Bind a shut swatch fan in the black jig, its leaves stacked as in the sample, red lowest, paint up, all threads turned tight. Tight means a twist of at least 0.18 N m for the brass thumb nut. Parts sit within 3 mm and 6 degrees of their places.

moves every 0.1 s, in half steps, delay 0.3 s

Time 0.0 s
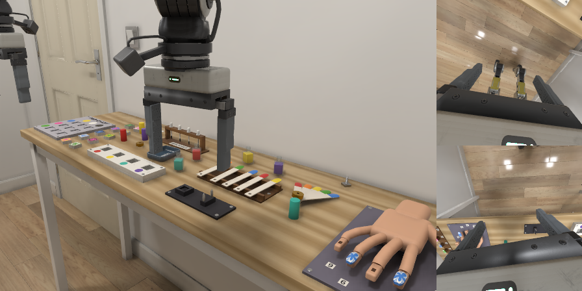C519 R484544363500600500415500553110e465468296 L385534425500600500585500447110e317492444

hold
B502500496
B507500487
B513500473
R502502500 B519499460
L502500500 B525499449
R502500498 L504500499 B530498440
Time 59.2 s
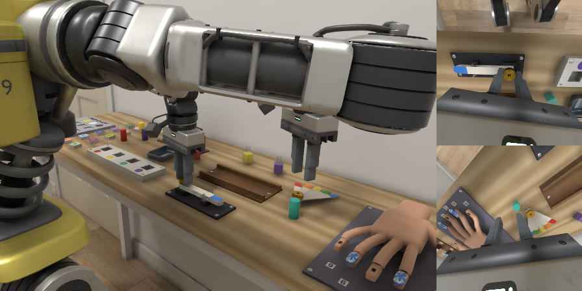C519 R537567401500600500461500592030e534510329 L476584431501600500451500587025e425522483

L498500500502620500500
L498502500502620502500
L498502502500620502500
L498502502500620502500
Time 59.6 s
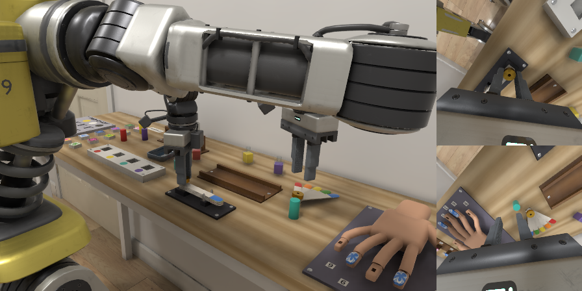C519 R537567401500600500461500592030e534510329 L475584431500600500537500593025e426518483

L498502502500618500500
L500502502500618500500
L500502502500620500500
L500502502502620500500
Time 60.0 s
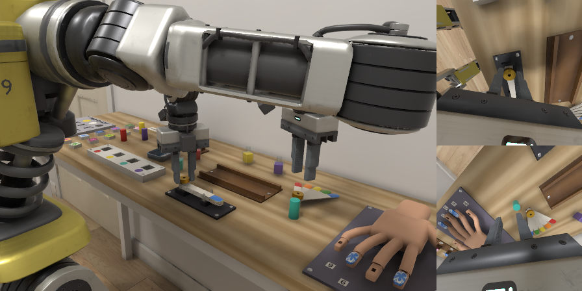C519 R537566401500600500461500592030e534510329 L475584431500600500596500528024e428514483

L500502502502618500500
L500502502502618500500
L500502502500620500500
L500502500500620500500
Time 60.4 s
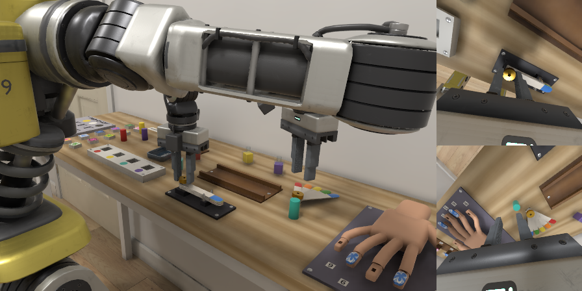C519 R537566401500600500461500592030e534510329 L475584431500600500582500443024e428511483

L500502500502620500500
L500502500502620500500
L500502500500610500500
L500502500500570500500
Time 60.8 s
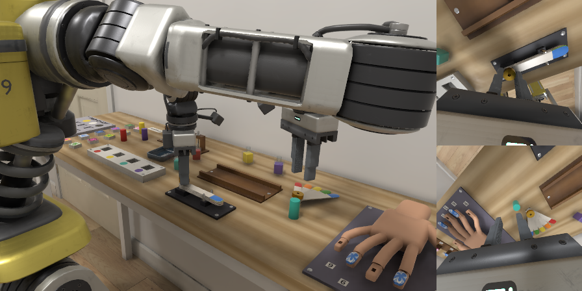C519 R537566401500600500461500592030e534510329 L475584431500600499507499400024e429509483

hold
hold
hold
L500502500500450502510
